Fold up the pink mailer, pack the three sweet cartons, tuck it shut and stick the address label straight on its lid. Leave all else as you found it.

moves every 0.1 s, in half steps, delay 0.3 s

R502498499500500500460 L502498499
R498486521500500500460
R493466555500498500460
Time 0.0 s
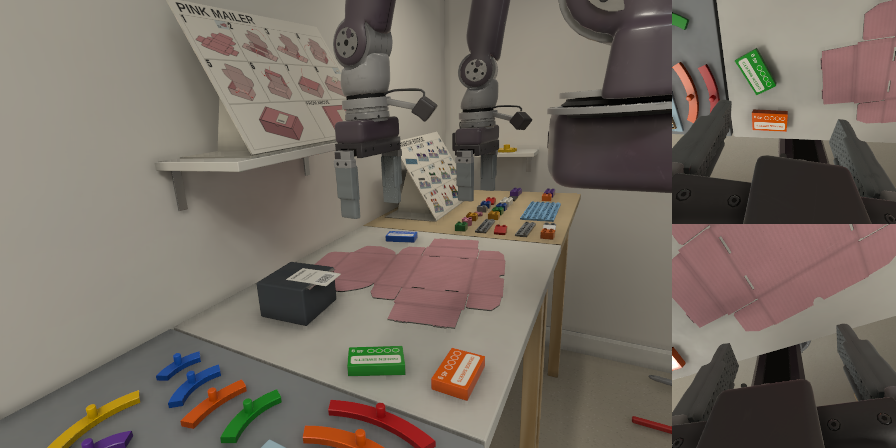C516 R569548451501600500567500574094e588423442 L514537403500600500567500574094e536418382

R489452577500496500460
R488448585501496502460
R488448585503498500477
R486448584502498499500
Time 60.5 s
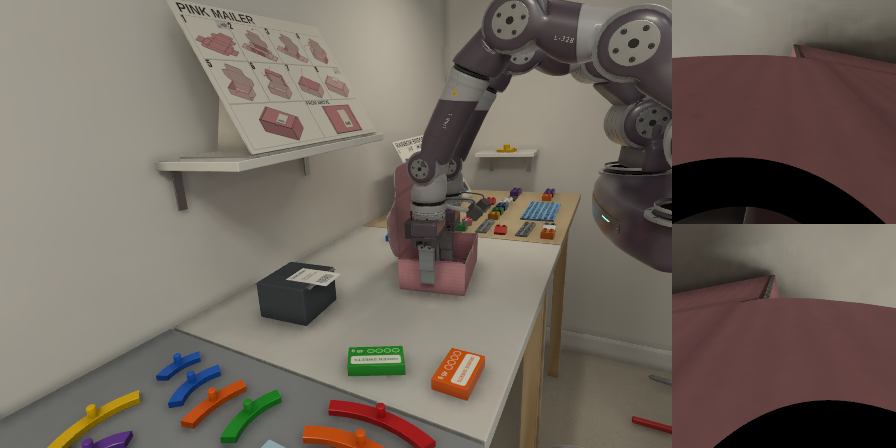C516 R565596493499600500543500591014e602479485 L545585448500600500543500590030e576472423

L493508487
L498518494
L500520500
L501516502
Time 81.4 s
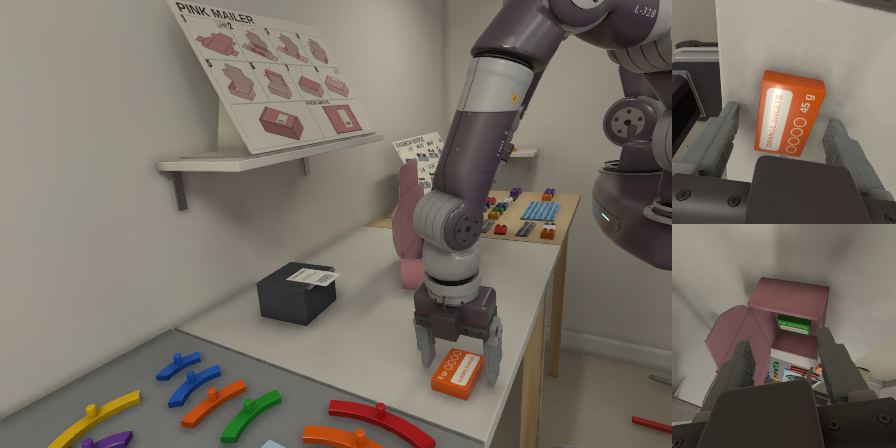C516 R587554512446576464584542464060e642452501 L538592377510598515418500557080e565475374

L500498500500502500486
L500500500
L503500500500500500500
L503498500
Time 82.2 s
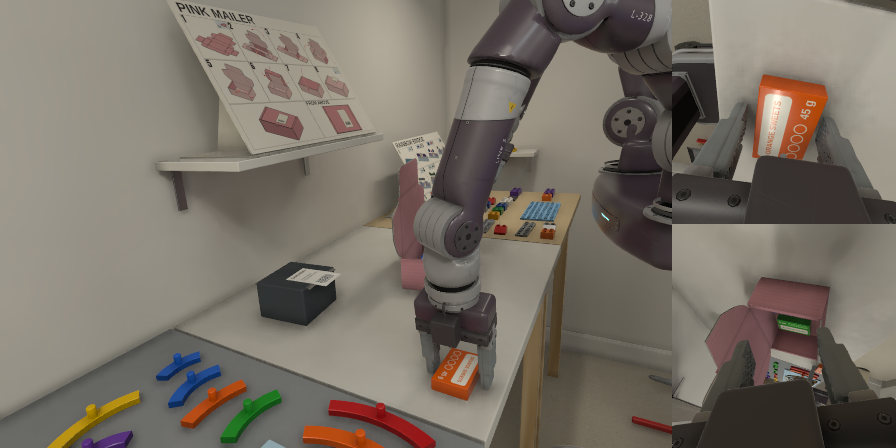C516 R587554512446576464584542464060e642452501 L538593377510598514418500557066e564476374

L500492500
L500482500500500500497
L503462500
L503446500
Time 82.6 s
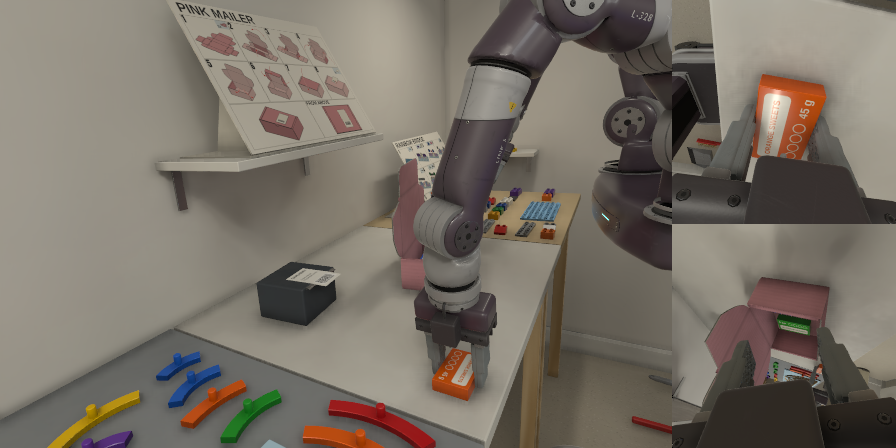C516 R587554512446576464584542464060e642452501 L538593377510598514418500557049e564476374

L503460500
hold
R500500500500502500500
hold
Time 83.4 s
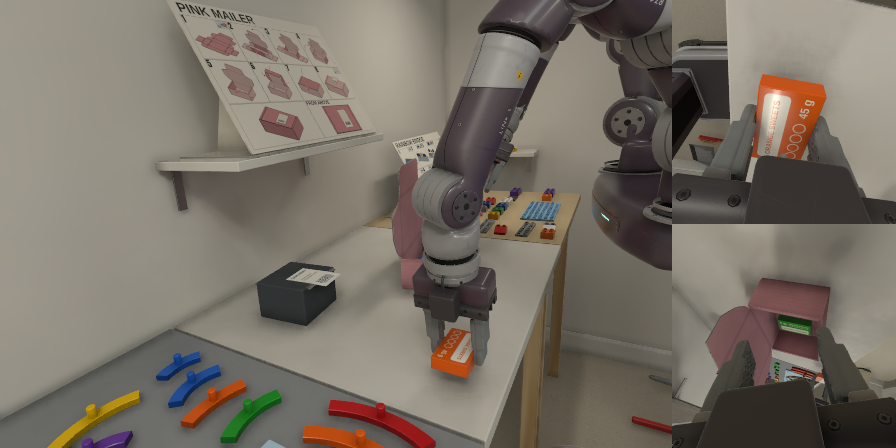C516 R587555512446576464583542464060e642453501 L538585377510598514418500557049e568470375

L519450570500494500500
L523470590500494500500
L523482597500494500500
L523486597502494499500
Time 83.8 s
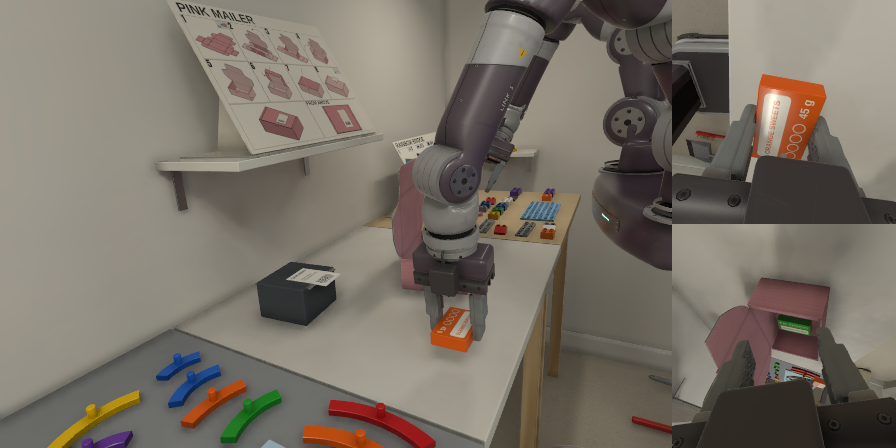C516 R587554512446576464583542464060e642452501 L540577384509599514416500555049e572465378

L524486598503494500500
L524486598503494500500
L526484597502494499500
L524484598502494499500
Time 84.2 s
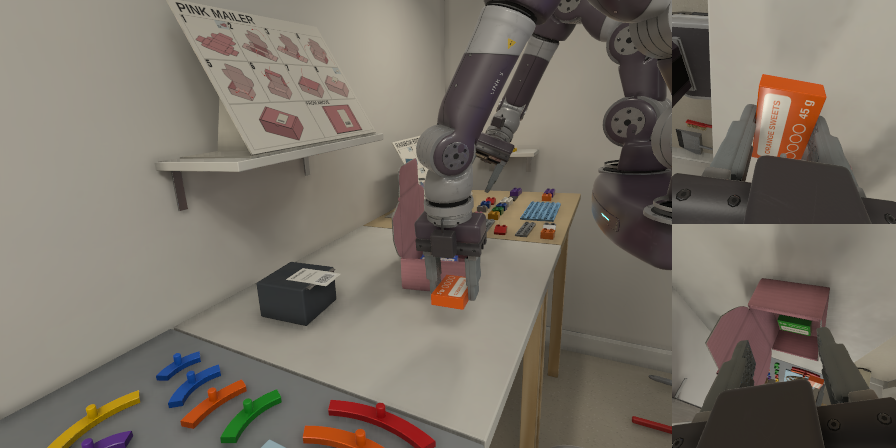C516 R587555512446576464583542464060e642452501 L545573404509599514414500551049e577460390

L524486598503494500500
L523486597503494500500
L523486600503494500500
L523486600502494499500
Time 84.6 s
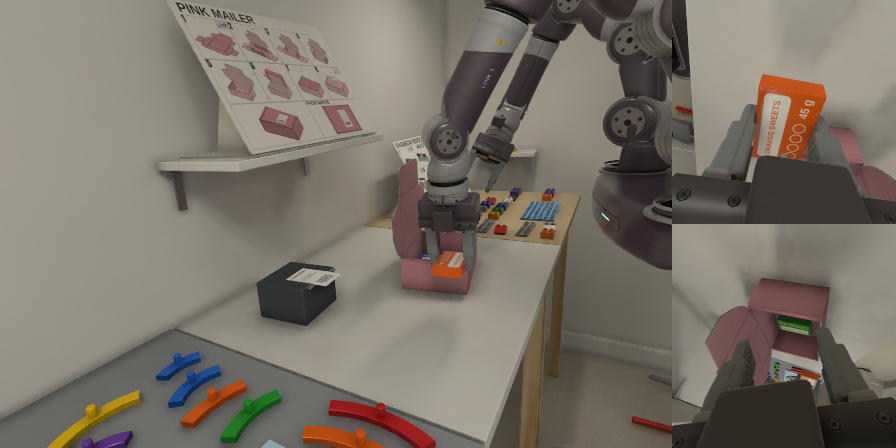C516 R587555512446576464583542464060e642452500 L550570425508599514412500547049e582458401

L521488598502494499500
L520494599503494500500
L515504600503494500500
L511520593503494500500
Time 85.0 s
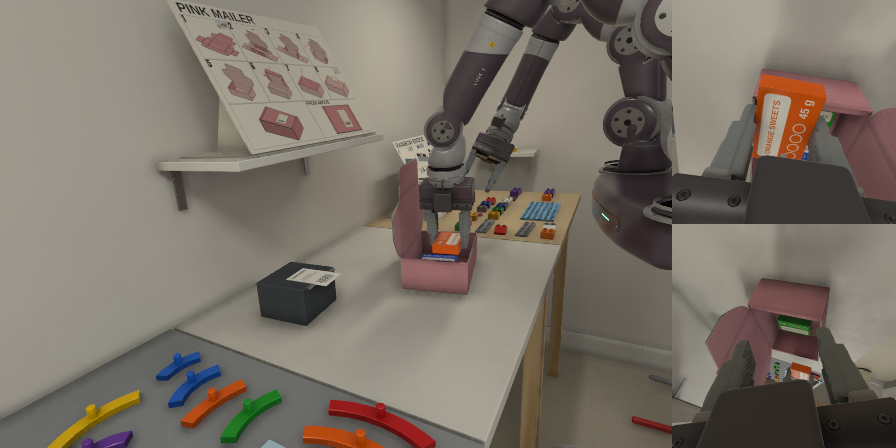C516 R587555512446576464583542464060e642452500 L555568447508599515410500543049e586458411

L506550570
L504576544
L503574518
L502556503
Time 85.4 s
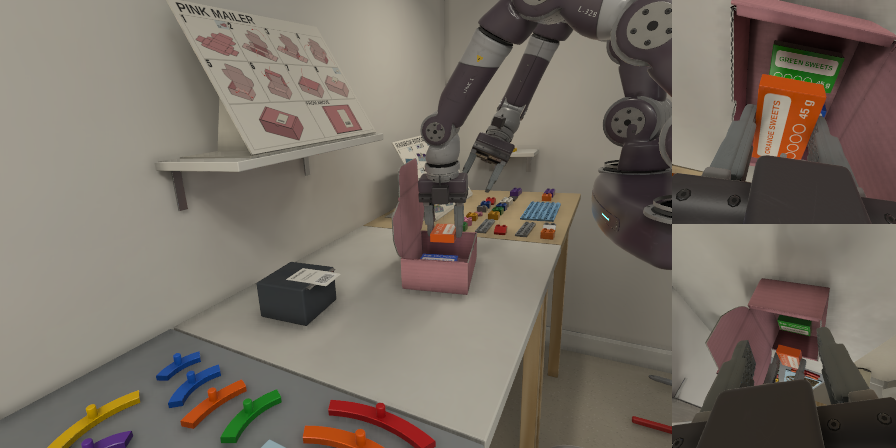C516 R587555512446576464583542464060e642452500 L557571467507599515408500540049e587462423

L502540499
L500528497
L500514497500500500500
R496494495 L500504497500500500514
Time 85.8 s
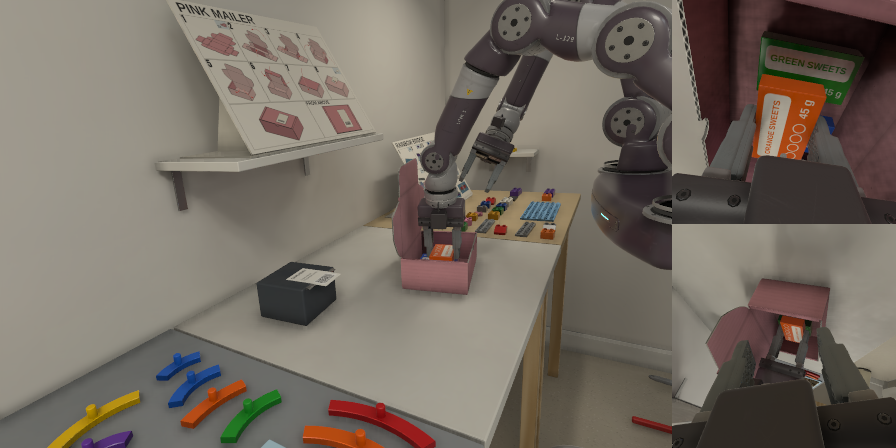C516 R587555512446576464583542464060e642452500 L558585471507599516408500540049e582473430

R475476479
R451458459 L500492497
R439450450 L500456497
R437446450 L501418494
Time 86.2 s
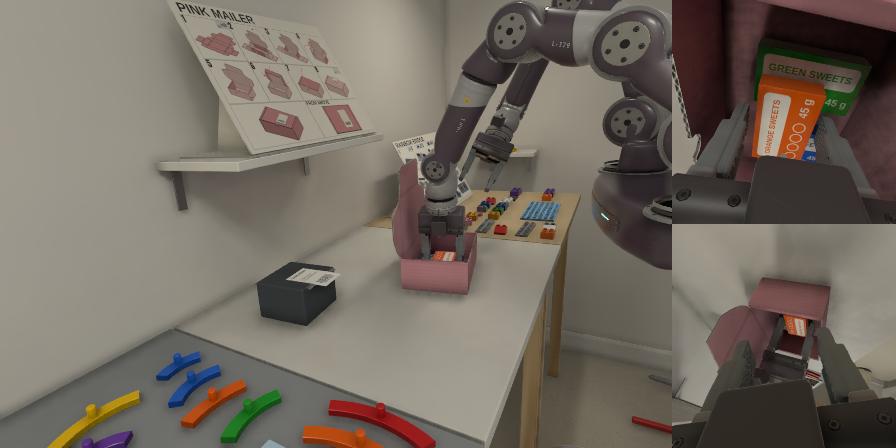C516 R586554512446576464583542463060e642452500 L558588471507599516408500540063e581476432

R438446451 L498412474
R439446450 L494428447500504500500
R438446451 L491456423505526506500
R435446451 L490482404511548515500
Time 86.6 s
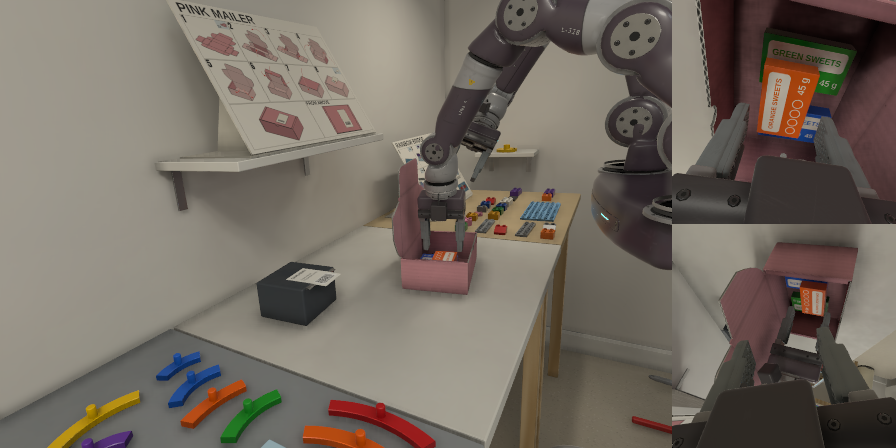C516 R571542500447577464584541464060e641447490 L558575469506598516408499540063e585466426

R434452449500500503500 L489498397513560518500
R437462450 L490500394513562518460
R449486460 L490500394510562517460
R464508474 L492500397510562517460
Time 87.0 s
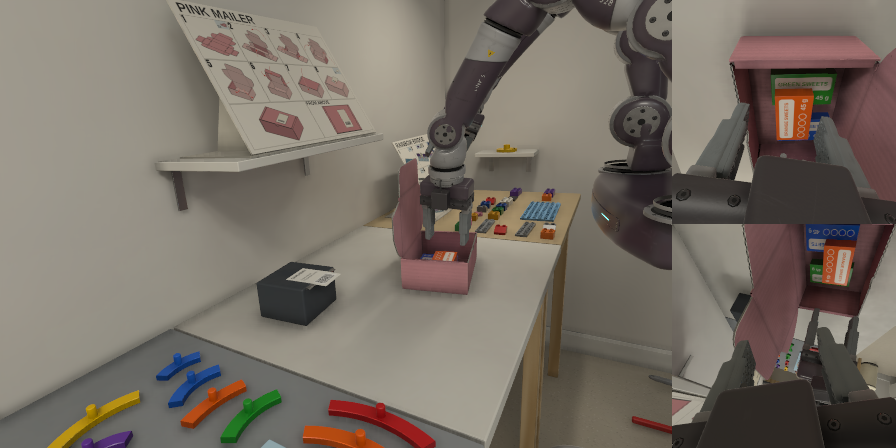C516 R559533491447577464584541464060e640446486 L555569453504598521420490560063e587460416

R481510487 L498500412513562518477
L506500436513562518500
L519500499511562519500
L531498559511562519500
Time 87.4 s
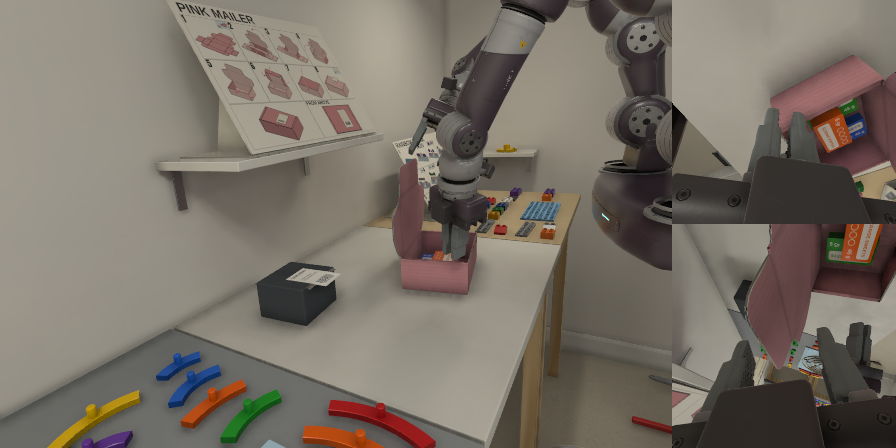C516 R549532484447577464584541464060e635446483 L553569431502595530458474587000e588457401

L536498590511560519500
L536498597513558518500
L537498596512548513500
L534500591509536509500
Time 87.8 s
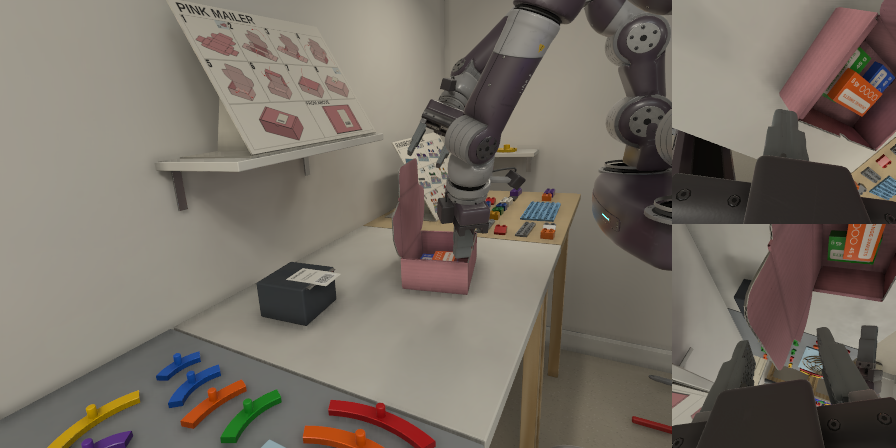C516 R549532484446576464583542464060e634447484 L557569435504593537505462593000e590459398

L525510568506520505500
L518520542
L510514520
hold
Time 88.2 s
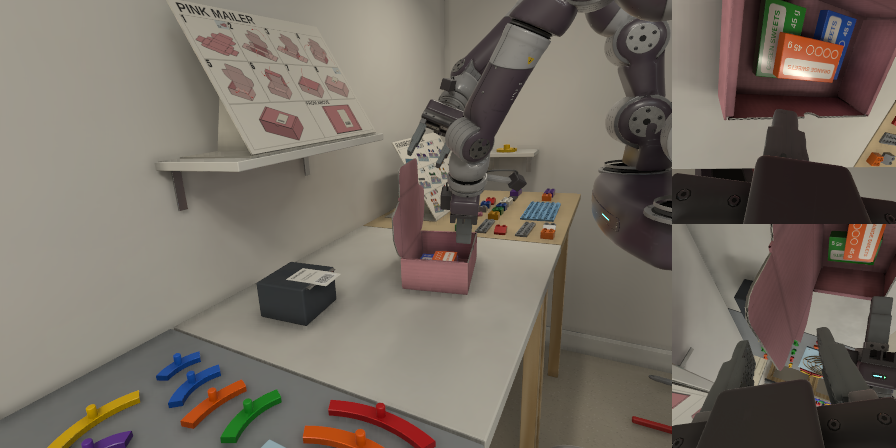C516 R549532484446576464583542464060e634447484 L564570455509591541537459583000e593462406

hold
hold
L502500499
R498502497500500500495 L502502499
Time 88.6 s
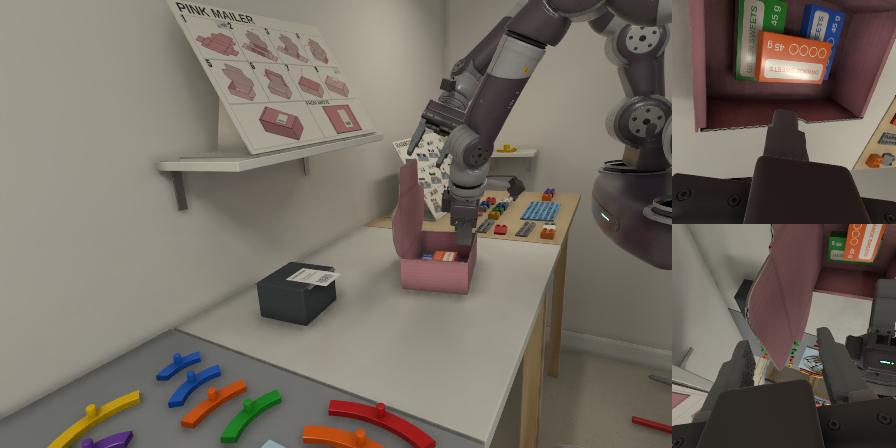C516 R549532484446576464583542464060e634447484 L566572459509590542538458582000e592465410

R483524487 L502512499
R471542477500500500480 L500522497
R480534482 L500524497
R496514491500500500476 L502518496
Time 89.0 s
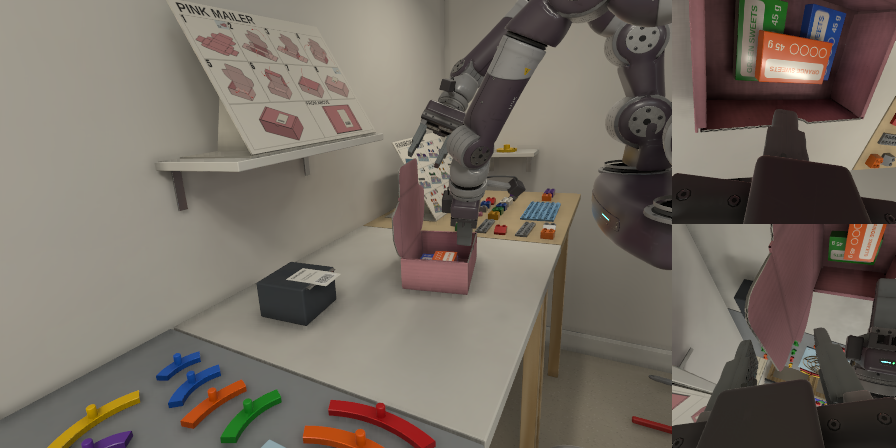C516 R548532483446576464583542464055e634447484 L566573459509590542538458582000e592465410

hold
R504520495500500500500
R499522496504500512500
R503524493509500523500
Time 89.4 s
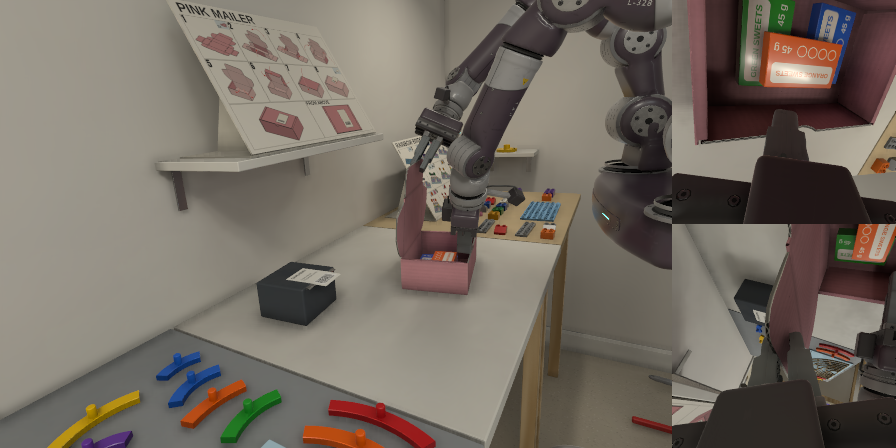C516 R545536481445576465583543464012e629449484 L566577459508590543538457582000e591468411

R507528493514500529500
R507532490514500529500
R506534491512498531500e509528496
R504528492512498531500
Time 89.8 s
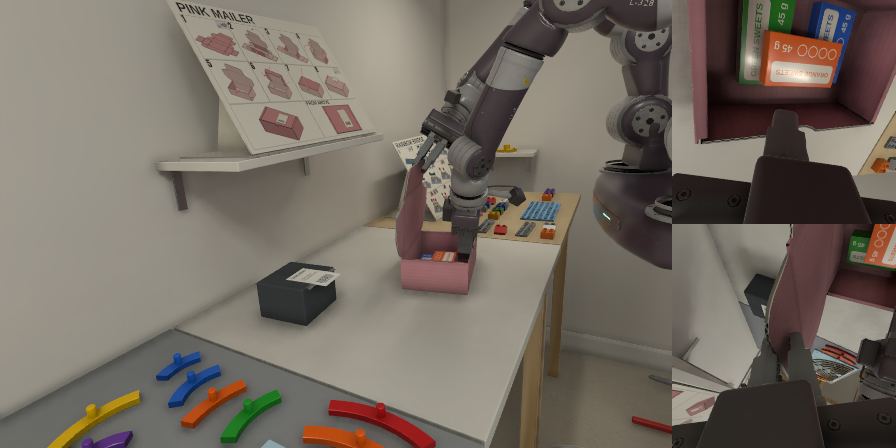C516 R546536480435569469576556467013e632449482 L566577458508590543538457582000e591468411

R504518495514500529500e503524498
R505514494513500528500e494522499 L502504499e491496509
R504514495512500526500e485522503 Le491496509
R505514496510500525503e481520504
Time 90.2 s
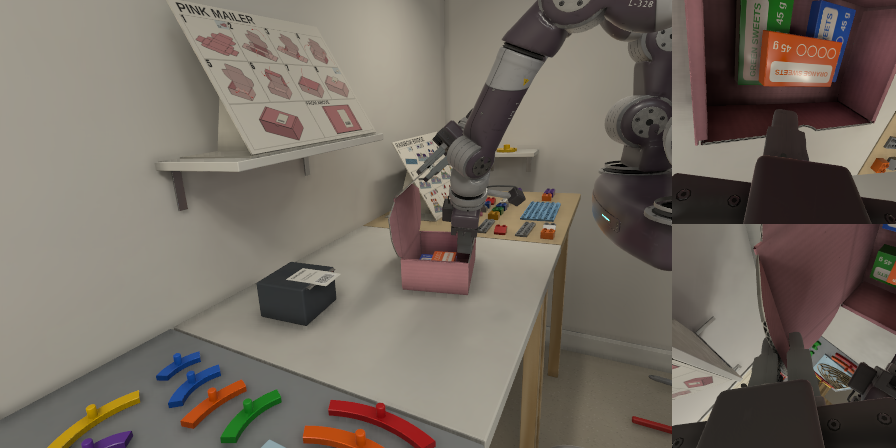C516 R547540479420554476559576474011e637455480 L566577458509590543538457582000e591468410

R509520496506500515500e484518504
R514524492e490514503
R514528492
R511528495500500497509
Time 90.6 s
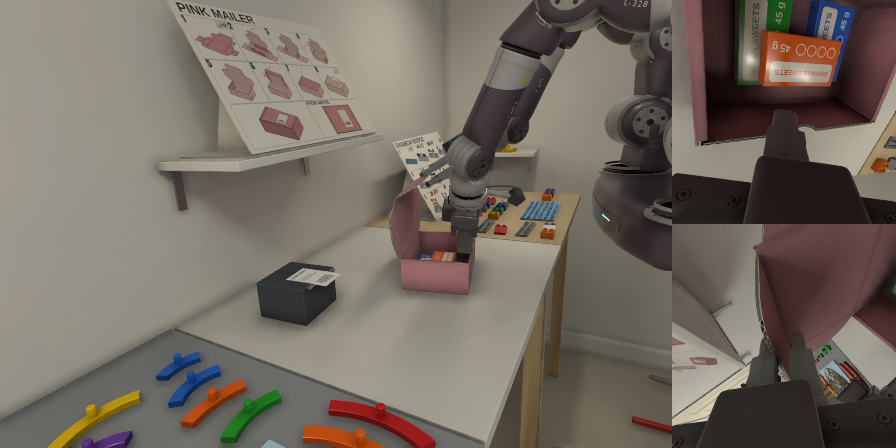C516 R549543479411540480544588481015e635459480 L566577458509590543538457582000e590467411

R508532494
R506532495499500498505
R503532498
R499530498500498497504 L502504499
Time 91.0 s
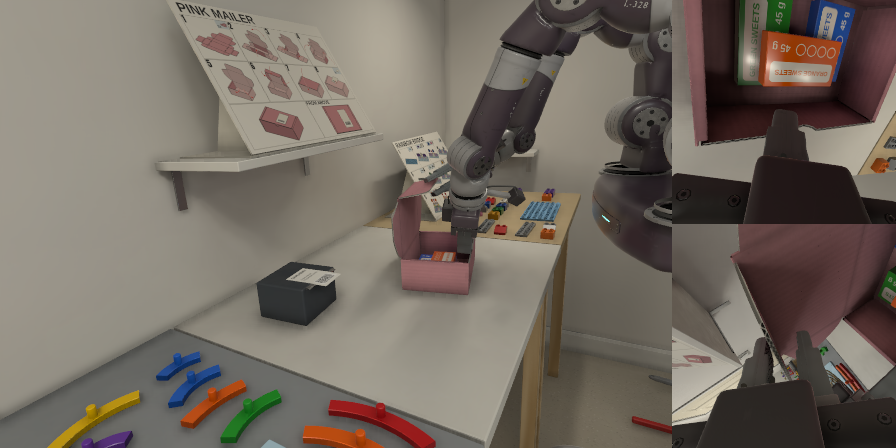C516 R551548478410539480542589481025e633462481 L566577458509590543538457582000e590468411

R499526498
R499516498499500498503
R505496496
R511476495500500497504
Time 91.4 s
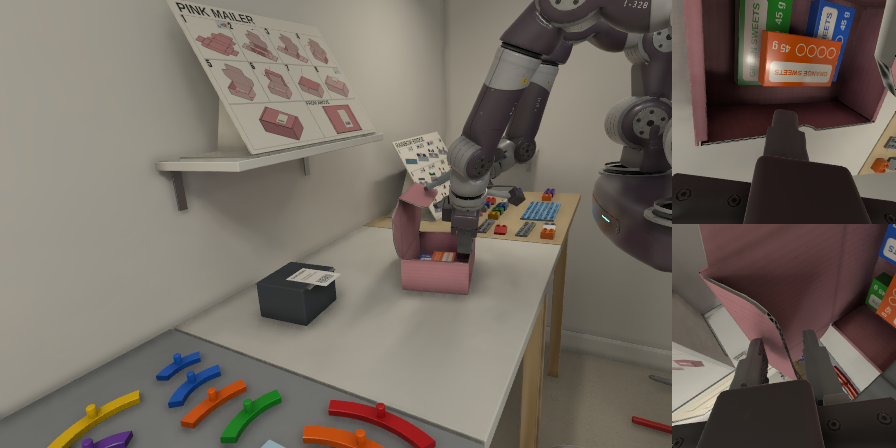C516 R551554477410539480543589481035e629466482 L566577458509590543538457582000e590467411

R508458497
R507450500
R535452507503494498500e545458497
R567460518509488496500 L501498494
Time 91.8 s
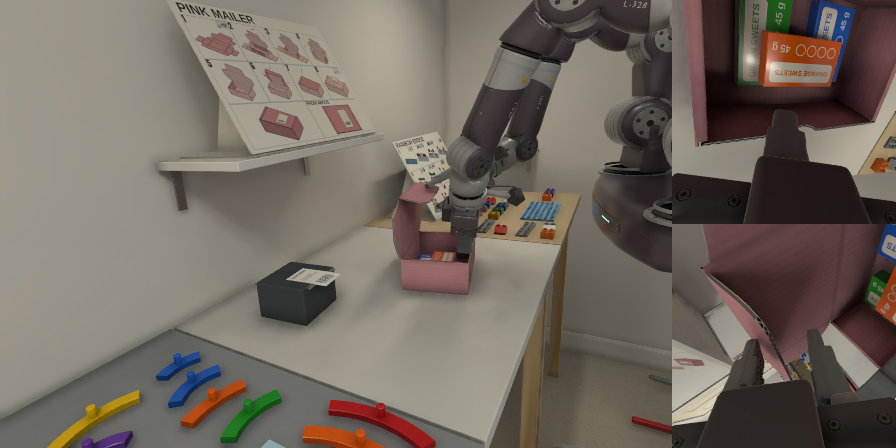C516 R553551477410540480543588481043e631465481 L566577459509590543538457582000e590467411

R575476539519478492500 L490470480500498500500
R567494558525468487500 L475440459502496503500
R553508573529464486500 L459442436502494503500
R542520583531462485500 L449462419502494503500
